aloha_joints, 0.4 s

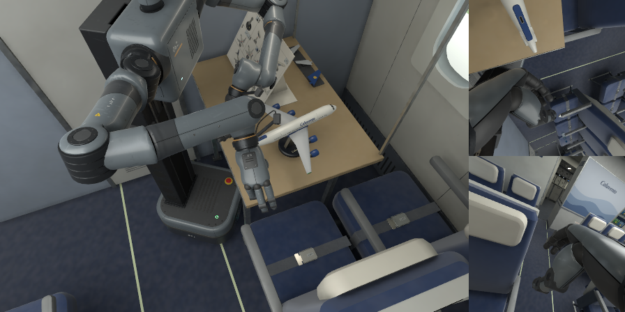R joints 69 102 -68 132 -127 94 -58, 467 -366 1187, 28 -13 -95, 32 -92 21, 63, tips 17 7 123, 27 86 125, 6 86 124, -13 40 67. L joints 56 43 -77 118 -92 46 -46, 256 -151 1099, -45 -88 -15, -15 -9 98, 17, tips 17 -30 124, 25 -64 125, 6 -63 124, -13 -40 67. Torso joints 814. Base. Camera 530 -736 1939, -20 51 -84, 96 27 -6
[0.980, 0.748, -1.346, 2.060, -1.600, 0.796, -0.796, 0.17, 0.017, -0.030, 0.124, 0.025, -0.064, 0.125, 0.006, -0.063, 0.124, -0.013, -0.040, 0.067, 1.208, 1.780, -1.183, 2.298, -2.225, 1.639, -1.004, 0.65, 0.017, 0.007, 0.123, 0.027, 0.086, 0.125, 0.006, 0.086, 0.124, -0.013, 0.040, 0.067, 0.814, 0.000, 0.000, 0.000]

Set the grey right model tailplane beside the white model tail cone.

[0.979, 0.748, -1.346, 2.061, -1.600, 0.797, -0.796, 0.69, 0.017, 0.013, 0.122, 0.029, -0.106, 0.124, 0.006, -0.043, 0.077, -0.013, -0.040, 0.067, 1.208, 1.780, -1.183, 2.298, -2.225, 1.640, -1.004, 0.65, 0.017, 0.007, 0.123, 0.027, 0.086, 0.124, 0.006, 0.085, 0.124, -0.013, 0.040, 0.066, 0.814, 0.000, 0.000, 0.000]
